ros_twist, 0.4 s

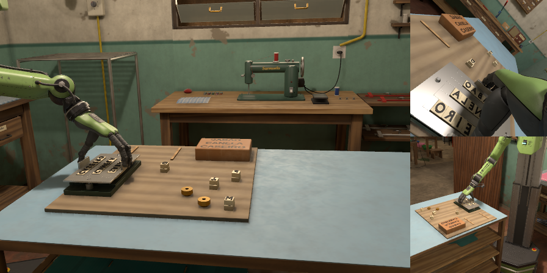R 391 -396 57, -5 -14 -99, 92 -39 1, 96, tips 16 -23 117, 21 113 120, 4 111 123, -12 111 120. Base. Camera 404 -1440 407, 24 93 -27, 97 -26 -3

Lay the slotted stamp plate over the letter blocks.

twist: {linear: {x: 0.000, y: -0.001, z: -0.016}, angular: {x: 0.02, y: -0.01, z: 0.00}}
gripper: {position: 0.096}
thumb: {thumb_x: 0.003, thumb_y: -0.007, thumb_z: -0.002}
index: {index_x: 0.000, index_y: 0.006, index_z: -0.002}
middle: {middle_x: -0.002, middle_y: 0.008, middle_z: -0.002}
ring: {ring_x: 0.000, ring_y: 0.000, ring_z: 0.000}
cmd_vel: {linear: {x: 0.000, y: 0.000}, angular: {z: 0.000}}
